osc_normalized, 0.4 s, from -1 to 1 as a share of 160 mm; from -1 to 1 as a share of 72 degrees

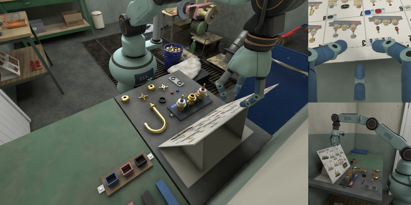R 669 -30 295, 7 -2 -100, 61 80 3, 44, tips 0 -30 147, 26 15 147, -26 15 147. Base. Camera 792 -408 600, -57 39 -72, 57 82 0

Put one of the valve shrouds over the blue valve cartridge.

[-0.473, 0.000, 0.077, 0.002, 0.024, 0.053, 0.38, 0.000, 0.000, 0.000, 0.000, 0.000, 0.000, 0.000, 0.000, 0.000, 0.000, 0.000, 0.000]
